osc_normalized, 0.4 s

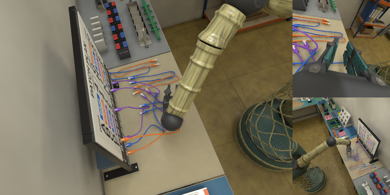R 745 -371 912, -45 -74 -49, -86 52 0, 25. Base. Camera 981 39 1757, -11 -46 -88, -89 43 -12

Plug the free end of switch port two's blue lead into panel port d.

[0.083, -0.057, -0.062, -0.006, -0.012, -0.014, 0.55, 0.000, 0.000, 0.000]
